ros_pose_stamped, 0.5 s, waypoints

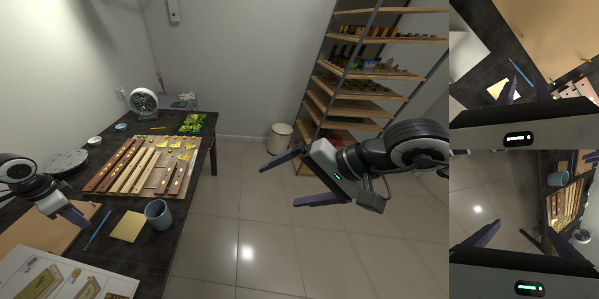R 425 -111 246, 26 50 -83, 33 76 56, 128. L 315 524 85, 0 0 -100, 44 90 0, 43. Base. Camera 154 11 597, 75 10 -65, 14 -99 0
right_pose: {position: {x: 0.4253, y: -0.1114, z: 0.2465}, orientation: {x: 0.198, y: 0.935, z: 0.284, w: 0.077}}
right_gripper: {position: 0.1280}
left_pose: {position: {x: 0.3151, y: 0.5238, z: 0.0848}, orientation: {x: -0.229, y: -0.974, z: 0.001, w: 0.001}}
left_gripper: {position: 0.0435}
base: {forward: 0.0000, left: 0.0000, turn_left: 0.000}

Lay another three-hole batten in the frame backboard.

right_pose: {position: {x: 0.4255, y: -0.1113, z: 0.2466}, orientation: {x: 0.198, y: 0.935, z: 0.285, w: 0.076}}
left_pose: {position: {x: 0.4530, y: 0.4320, z: 0.0836}, orientation: {x: 0.013, y: -1.000, z: -0.001, w: -0.001}}
base: {forward: 0.0002, left: 0.0000, turn_left: 0.000}
